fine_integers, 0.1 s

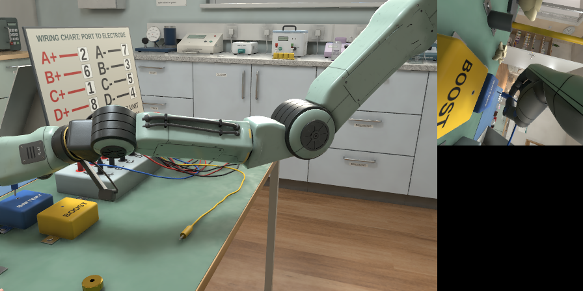R 825 373 806, 76 -48 -43, 55 83 6, 0, tips 23 44 128, 24 69 130, 8 54 76, -13 52 67. Base. Camera 235 881 1084, 31 -90 -30, -94 -33 1
82467,37300,80644,6230,19367,-3155,0,2313,4417,12812,2439,6886,13027,825,5376,7574,-1345,5181,6735,0,0,0

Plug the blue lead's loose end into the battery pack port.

82478,37194,80554,5735,18991,-3814,0,2396,4750,12683,2506,6573,12898,828,5297,7646,-1346,5218,6777,-2,14,3
